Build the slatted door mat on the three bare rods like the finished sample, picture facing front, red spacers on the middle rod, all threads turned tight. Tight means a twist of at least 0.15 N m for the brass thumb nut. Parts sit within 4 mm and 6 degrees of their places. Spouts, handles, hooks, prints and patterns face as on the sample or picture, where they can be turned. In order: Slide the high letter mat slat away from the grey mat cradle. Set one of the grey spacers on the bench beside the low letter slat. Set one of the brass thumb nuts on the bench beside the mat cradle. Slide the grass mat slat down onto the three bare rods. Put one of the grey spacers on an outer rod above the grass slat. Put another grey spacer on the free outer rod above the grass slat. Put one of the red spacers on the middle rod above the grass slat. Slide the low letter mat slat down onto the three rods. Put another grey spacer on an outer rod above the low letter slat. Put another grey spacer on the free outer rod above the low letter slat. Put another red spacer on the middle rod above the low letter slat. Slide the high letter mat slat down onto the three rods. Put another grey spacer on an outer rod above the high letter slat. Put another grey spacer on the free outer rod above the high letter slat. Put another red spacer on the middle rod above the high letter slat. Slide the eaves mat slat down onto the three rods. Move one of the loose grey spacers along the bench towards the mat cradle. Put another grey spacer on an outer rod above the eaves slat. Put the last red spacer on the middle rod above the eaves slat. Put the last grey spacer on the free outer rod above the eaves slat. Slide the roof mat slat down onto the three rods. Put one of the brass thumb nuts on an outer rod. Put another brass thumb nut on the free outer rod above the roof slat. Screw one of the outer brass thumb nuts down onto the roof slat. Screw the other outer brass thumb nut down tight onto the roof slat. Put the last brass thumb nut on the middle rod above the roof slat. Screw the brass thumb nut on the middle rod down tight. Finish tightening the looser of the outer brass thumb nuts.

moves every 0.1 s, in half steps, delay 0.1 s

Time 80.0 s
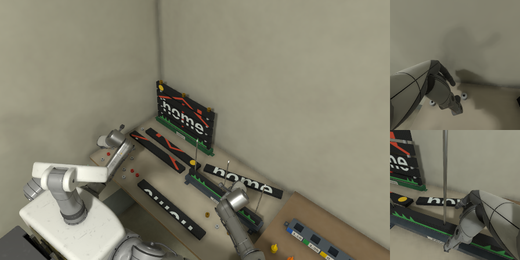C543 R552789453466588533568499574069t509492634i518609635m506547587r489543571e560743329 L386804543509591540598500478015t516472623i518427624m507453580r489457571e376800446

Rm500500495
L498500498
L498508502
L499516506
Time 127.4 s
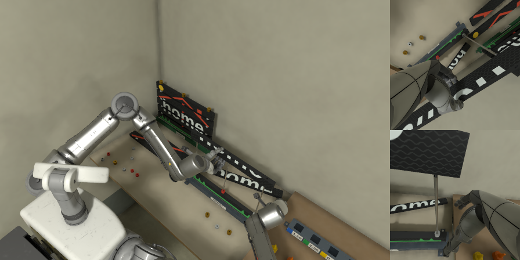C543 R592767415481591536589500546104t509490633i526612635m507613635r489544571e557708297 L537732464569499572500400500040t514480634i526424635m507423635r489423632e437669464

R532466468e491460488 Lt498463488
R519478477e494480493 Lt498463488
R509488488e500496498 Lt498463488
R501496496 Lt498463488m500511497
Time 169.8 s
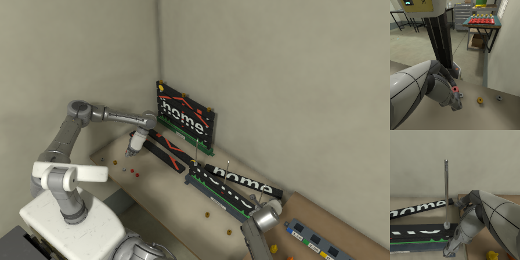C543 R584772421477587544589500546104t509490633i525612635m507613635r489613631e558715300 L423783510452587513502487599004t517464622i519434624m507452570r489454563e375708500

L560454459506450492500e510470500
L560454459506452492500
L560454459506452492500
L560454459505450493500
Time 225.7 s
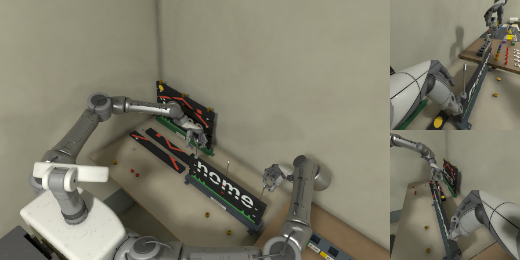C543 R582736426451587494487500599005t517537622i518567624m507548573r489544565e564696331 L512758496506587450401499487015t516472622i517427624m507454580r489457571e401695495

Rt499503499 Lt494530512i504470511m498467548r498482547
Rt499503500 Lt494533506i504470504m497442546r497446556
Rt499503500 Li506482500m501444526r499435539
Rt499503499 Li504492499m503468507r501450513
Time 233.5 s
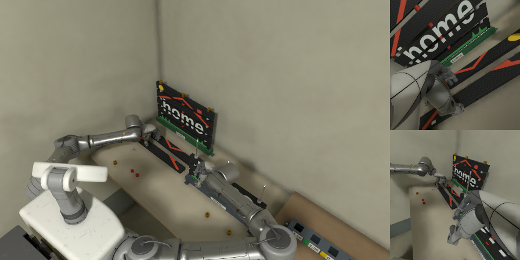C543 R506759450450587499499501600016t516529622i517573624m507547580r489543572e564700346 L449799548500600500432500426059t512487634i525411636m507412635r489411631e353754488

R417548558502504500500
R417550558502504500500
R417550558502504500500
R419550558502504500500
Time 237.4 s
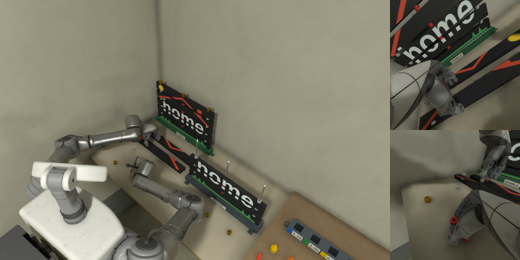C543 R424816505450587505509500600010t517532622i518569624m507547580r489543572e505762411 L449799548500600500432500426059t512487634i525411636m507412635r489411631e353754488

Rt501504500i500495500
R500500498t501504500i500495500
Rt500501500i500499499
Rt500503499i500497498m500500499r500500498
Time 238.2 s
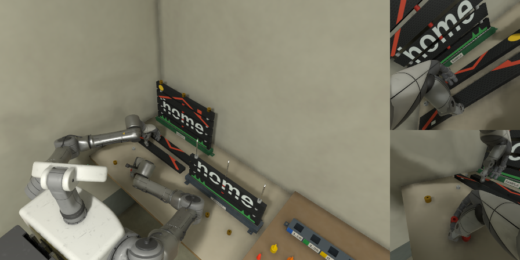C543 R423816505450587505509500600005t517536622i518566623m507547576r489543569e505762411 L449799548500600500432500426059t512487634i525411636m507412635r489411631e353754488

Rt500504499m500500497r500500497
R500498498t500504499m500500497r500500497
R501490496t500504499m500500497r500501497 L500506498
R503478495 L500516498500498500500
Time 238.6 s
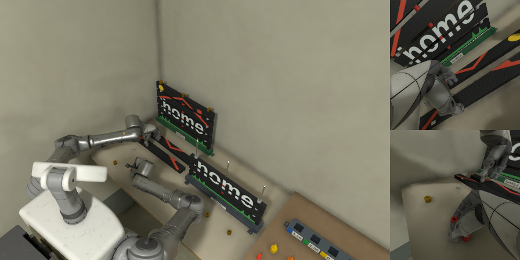C543 R423816505450587505509500600005t517535622i519566624m507547572r489543565e505762411 L449799548500600500432500426059t512487634i525411636m507412635r489411631e353755488

R513458493500498500500t500503499i500497498m500501498r500501499 L500528498e507510496
R526444490500496500500i500498499m500500501r500501500 L500536498e507512494
R545432483500494500500r500501501 L502536498
R561426478500492500500t500502499m500500502 L501536496
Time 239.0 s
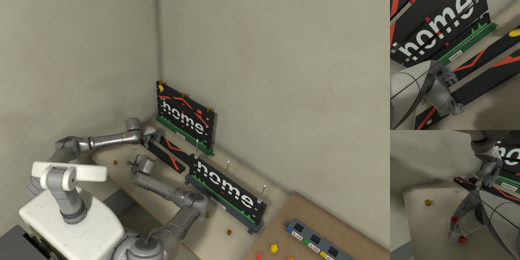C543 R427808504450587504507500600006t517535622i518566624m507548571r489545563e513755411 L449806548500600499433500426059t512487634i525411636m507412635r489411631e354757487

R572422475500490500500r500500501e579422488 L500528498
R576422472500488500500 L498520498t500498500i500501500m500502500r500502500
R576420472498488500500t500503499i501496498 L500510498t501495500i500505500m500505500r500505500
R576420472498488500500t500504499 L499506496m500505500r500505500
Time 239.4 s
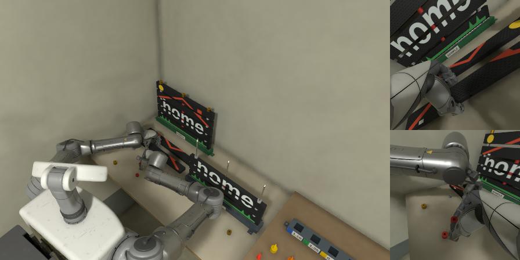C543 R442792499450587501501499600006t517535622i518566624m507548572r489545564e529740406 L449812549500600499433500426058t513486634i525412636m507413636r489412631e354759486

R576418472500488500500t500504499i501495498m500500499r500500499 Lt501495500i500505500m500505500r500505500
R578420472500488500500t500505499m500500498r500500498 Li500505500m500505500r500505500
R578420472498488500500t500505499r500501498e550398466 L502496498t501497501i500506500m500505500r500505500
R578420472498488500500t500505499e543394465 Lt500497501i500506500m500502500r500505500
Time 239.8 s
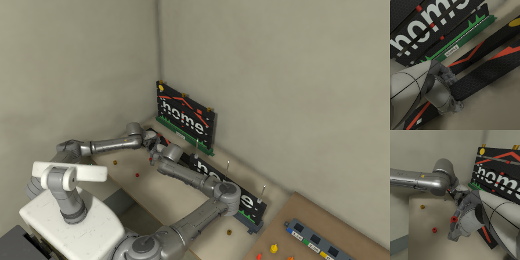C543 R460774493450587496492499600005t517535622i519566623m507548571r489545563e542721399 L449813548500600499433500426045t513480634i525420636m506420636r489419631e354760485

R576418472500488500500t500504499m500500499 Lt500501500i500506500m500499500r500505500
R576420472500488500500 Lt501492499i500504499m500503499r500506500
R578416474498488500500 Lt502477495i499511497m500507498r500503499
R578420472498488500500 Lt504463489i499517495m500511497r500504499
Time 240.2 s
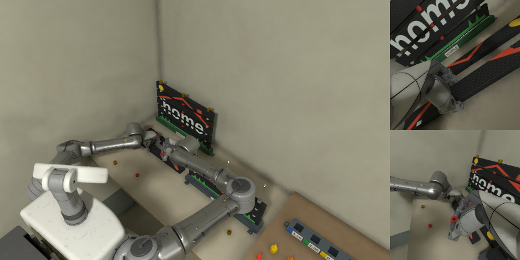C543 R473760488450587493485499599005t517535622i519566623m507548570r489546562e550704389 L449813549500600500433500426043t513481634i525423636m506421635r489423632e354761486

R575420470500488500500 Lt504461487i498519494m500510497r500505499
R576420472500488500500 Lt504462487i498521494m500512497
R578420472500488500500e516480470 Lt504462488
R580424472498488500500e514482470 Lt504463488
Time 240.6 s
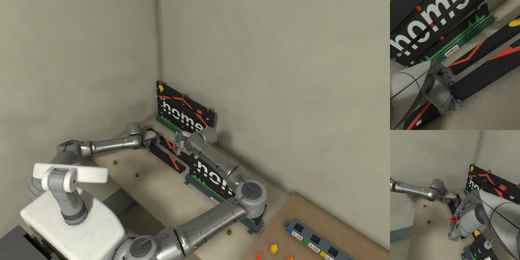C543 R491742482451586489476499597005t517535622i519566623m507548570r489546562e554698380 L449813548500600500433500426040t514478634i525422635m507422635r489422632e354760486

R584438471498488500500e512492473 Lt504463487
R589456467500488500500e511502477 Lt504462487
R597474466500488500500e511508477 Lt504462487r500506498
R603486464500488500500t500504499r500500499e510514481 Lt504463487
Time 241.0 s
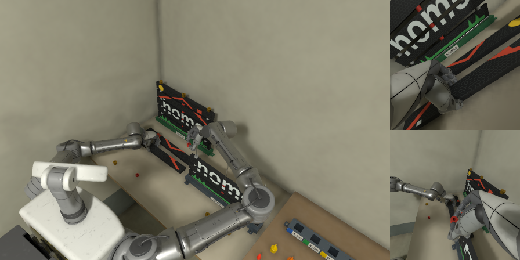C543 R507732477452587486469499595005t517535622i519566623m507548570r489546562e557697373 L449813548500600500433500426040t514478634i525423635m507422635r489422632e354760486

R605494464498490500500t500504499e508516482 Lt504463487m499512496
R606498461498490500500t500504499e506514490 Lt504463487r500505499
R606500461500488498500t500505499e503514495 Lt504463488
R605498464500488498500t500505499e499514504 Lt504463488
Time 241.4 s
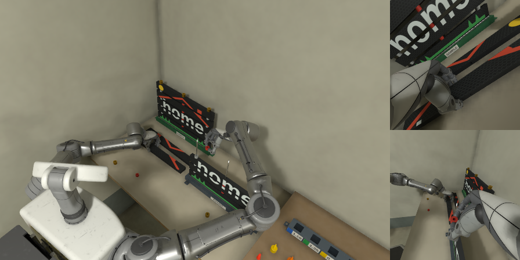C543 R532731469453586481461499592005t517535622i519566623m507548570r489546561e559700369 L449813548500600500433500426040t514478634i524423635m506422635r489422631e354760486

R599500465500488500500t500505499e496510511 Lt503463487
R589500467498490500500t500504499e492502520 Lt503462487
R568500474498492500500t500504499 Lt503463487
R543500484t500504498 Lt503463488
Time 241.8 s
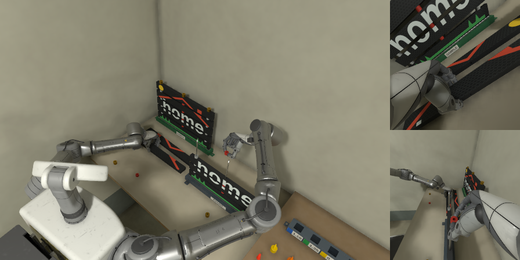C543 R549732463454586478456499590005t517536622i519566623m507548570r489546561e559700370 L449813548500600500433500426040t514478634i524423635m506422635r489422631e354760486

R521498491500498498500t500504498 Lt503463487
R505498495t499503499i500497499r500500501 Lt503463487
Rt499502500m500500502r500499502 Lt503463487
Rt499502500r500499503 Lt503463488
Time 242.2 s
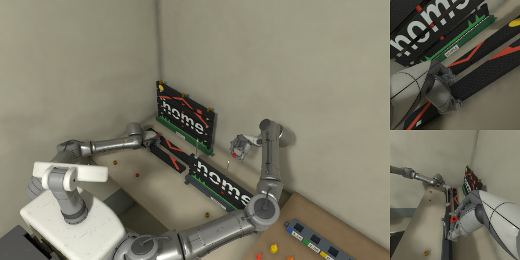C543 R553732461455586477454499589005t517535622i518566623m507548570r489546562e559700370 L449813548500600500433500426040t514478634i524423635m506422635r489422631e354760486

Rt499503499i500498499m500500503 Lt503463488
Rt499503499 Lt503463488
Lt503463488
Rt499503499r500500501 Lt503463488
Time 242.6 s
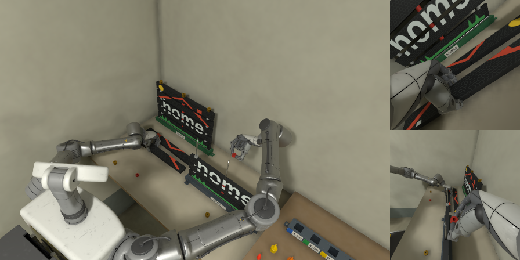C543 R553732462455586477454500589006t517535622i518566624m507548573r489545565e559700370 L449813548500600500433500426040t514478634i524423635m506422635r489422631e354760486

Rt499503499 Lt503463488
Rt499503499 Lt503463488
Rt499503499 Lt503463488
R497498497t499502499 L498496498t503463488
Rt499502499 Lt503463488
Rt499502499i501497499 Lt503463488
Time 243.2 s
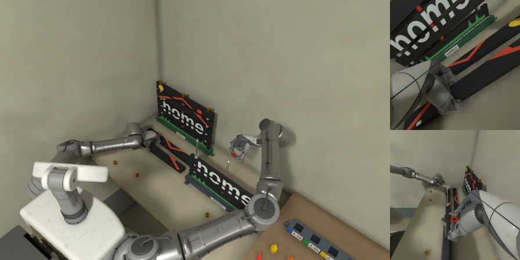C543 R553732461455586477454500589006t517535622i518566624m507548573r489545565e559700370 L449813548500600500433500426040t514478634i524423635m506422635r489422631e354760486

Rt499503499 Lt503463488
Rt499503500 L500496498t503463488
R495500495t499503500i500497499 Lt502463488
R490500492t499503499 Lt502463488
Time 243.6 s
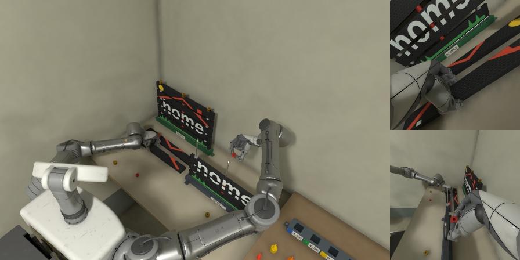C543 R552732461455586477454500589006t517535622i519566624m507548573r489545565e559700370 L449813548500600500433500426040t514478634i524423635m506422635r489422631e354760486

R485500487t499503499 Lt502463488
R478502485t499503499 Lt502463488
R478504485t499502499 Lt502463488
R480506486t499502499 Lt502463488
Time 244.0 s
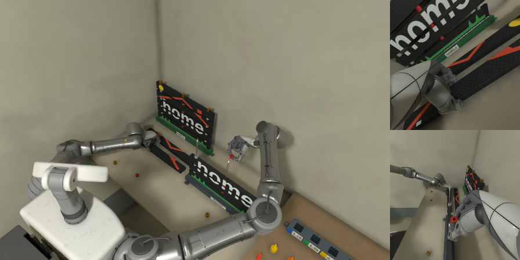C543 R548733459455587477454500589006t517535622i518566624m507548573r489545565e560701366 L449813548500600500433500426040t514478634i524423635m506422635r489422631e354760486

R488508491t499502499 Lt502463488
R493510495t499503499 Lt502463488
R497508497t499503499 Lt502463488
R499508496t499503499 Lt502463488
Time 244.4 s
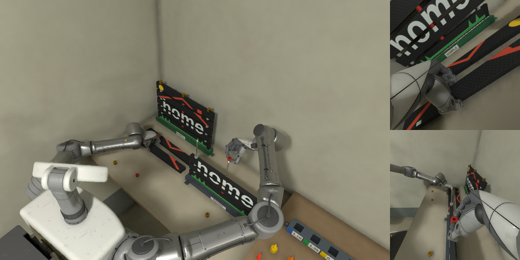C543 R547735458455586477454500589006t517535622i518566624m507548573r489545565e561702364 L449813548500600500433500426040t514478634i524423635m506422635r489422631e354760486

R499506496t499503500 Lt502463488
R498504498t499503500 Lt502463488
R498502498t499503499 Lt502463488
Rt499503499 Lt502463488
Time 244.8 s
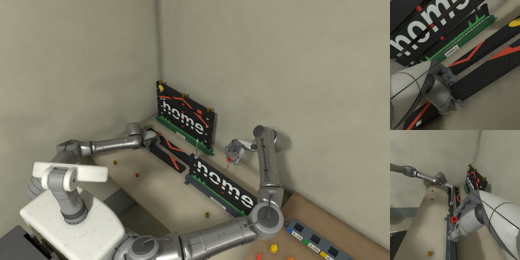C543 R547736458455586477454500589006t517535622i518566624m507548573r489545565e561703364 L449813548500600500433500426040t514478634i524423635m506422635r489422631e354760486

Rt499503499 Lt502463488
Rt499502499 Lt502463488
Rt499502499 Lt502463488
Rt499503499 Lt502463488r500506499
R499502496t499503499 Lt502463488
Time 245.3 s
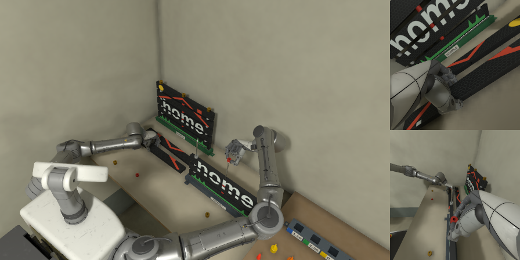C543 R547736458455586477454500589006t517535622i518566624m507548573r489545565e561703364 L449813548500600500433500426040t514478634i524423635m506422635r489422631e354760486

R499506496t499503499 Lt501463488
R500508498t499503500 Lt501463488
R498510498t499503500 Lt501463488
R497512497t499503499 Lt501463488
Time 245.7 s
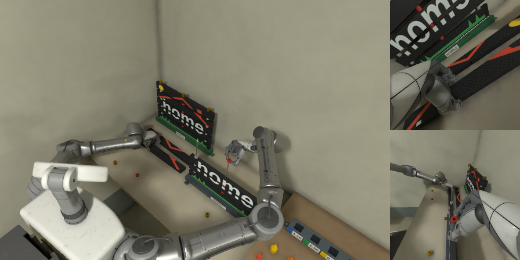C543 R547738458455586477454500589006t517535622i518566624m507548573r489545565e561704364 L449813548500600500433500426040t514478634i524423635m506422635r489422631e354760486

R497520497t499503499 Lt501463488
R499532496t499503499 Lt501463488
R500552498t499502499e500524510 Lt501463488
R500570498t499502499e500532508 Lt501463488
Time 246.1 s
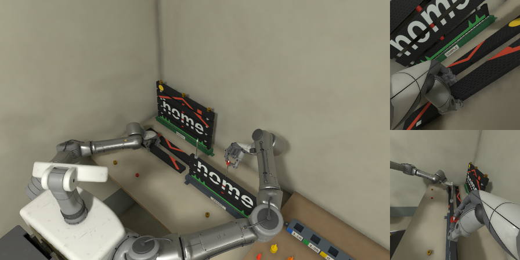C543 R547743458455586477454500589006t517535622i518566624m507548573r489545565e562707364 L449813548500600500433500426040t514478634i524423635m506422635r489422631e354760485

R499582496t499503499e499536506 Lt501463488
R499586496t499503499 Lt501463488
R498570498t499503499 Lt501463488
R498552498t499503500 Lt501463488
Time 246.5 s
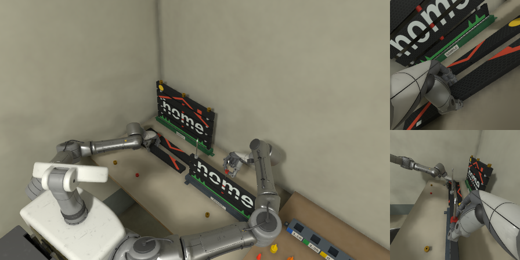C543 R547762458455586477454500589006t517535622i518566624m507548573r489545565e561715364 L449813549500600500433500426040t514479634i524423635m506422635r489422631e354760486

R497532497t499503500 Lt501463488
R499516496t499503499 Lt501463488
Rt499501499i500498499 Lt501463488
R500500498t500500499i500499500 Lt501463488
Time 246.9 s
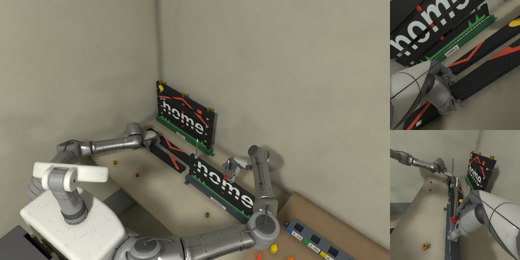C543 R547767458455586477454500589006t517535622i518566624m507548573r489545565e561718364 L449813548500600500433500426040t514479634i524423635m506422635r489422631e354760486

Rt500499500i500501500 Lt501463488
Rt500499500 Lt501463488
Rt500499500i500502500 Lt501463488
R497498497t500498500 Lt500463488
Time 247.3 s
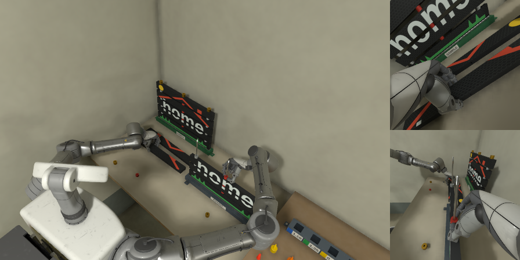C543 R547767458455586477454500589008t517534622i518568624m507548573r489545565e561718364 L449813548500600500433500426040t514479634i524423635m506422635r489422631e354760486

Rt499495500i499505500 Lt500463488
Rm500499503r500499503 Lt500463488
Rm500499505r500499504 Lt500463488
Rm500500505r500499504 Lt500463488
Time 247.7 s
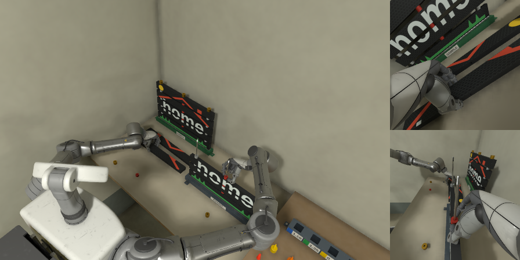C543 R547767458455586477454500589014t516529622i518572624m507547576r489544568e561718364 L449813548500600500433500426040t514479634i524423635m506422635r489422631e354760486

Ri500501500m500500504r500499503 Lt500463488
Lt500463488i499520495
Ri500501500 Lt500463488
Lt500463488m500512496
Lt500463488
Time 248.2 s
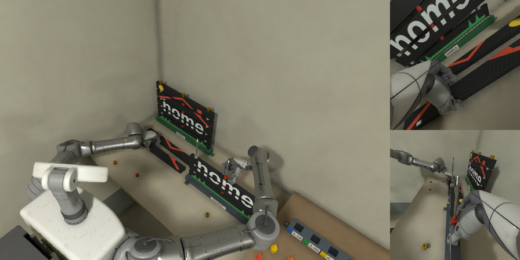C543 R547767458455586477454500589015t516529622i518573624m507547580r489543571e561718364 L449813548500600500433500426040t514479634i525423636m507422635r489422631e354760486

R502492500 Lt500463488
R509480502 Lt500463488
R517464504i500499500 Lt500463488
R528452506 Lt500463488
R541442499 Lt500463488
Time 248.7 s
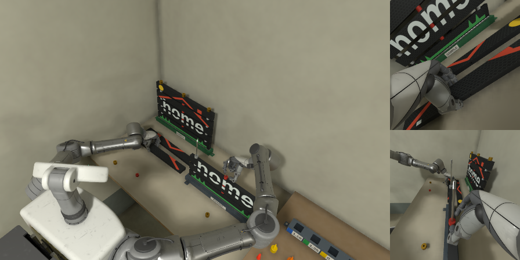C543 R550762459455586477454500589015t516529622i518573624m507547580r489543571e561715366 L449813548500600500433500426040t514479634i525423636m507422635r489422631e354760486

R553438490 Lt500463488
R563440479e492466527 Lt500463488
R568444474 Lt500463488
R558454474 Lt500463488
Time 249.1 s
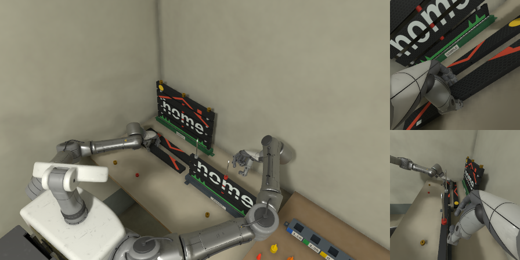C543 R562750457455586478455499589015t516529622i518573624m507547580r489543571e560708369 L449813548500600500433500426040t514479634i525423636m507422635r489422631e354760486

R539468481 Lt500463488
R522480487 Lt500463488
Lt500463488
Lt500463488
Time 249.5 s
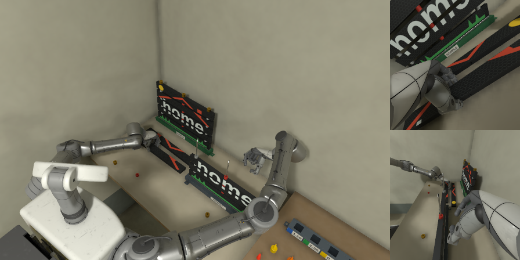C543 R570745454455586478455499589015t516529622i518573624m507547580r489543571e559706371 L449813548500600500433500426040t514479634i525423636m507422635r489422631e354760485

Lt500463488
Lt500463488
Rt500499501i500502501m500500501 Lt500463488
Rt498493507i499510508m499501510 Lt500463488
Rt496480512i502524512m498515537 Lt500463488r501507498
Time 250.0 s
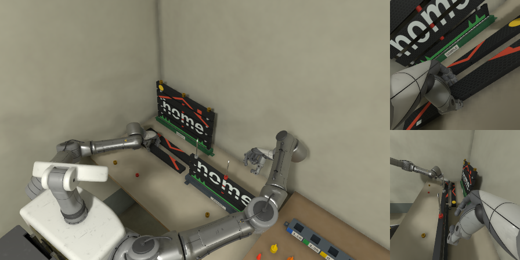C543 R570745454455586477454500589019t516527624i517576627m507547583r489543571e559706371 L449813548500600500433500426040t514479634i525423636m507422635r489422631e354760486

Rt494468510i506532509m499539550 Lt500463488
Rt495471504i505525503m500562541 Lt500463488
Ri506514499m502545518 Lt500463488r500506498
Rt499492499i504506499m502526502 Lt500463488
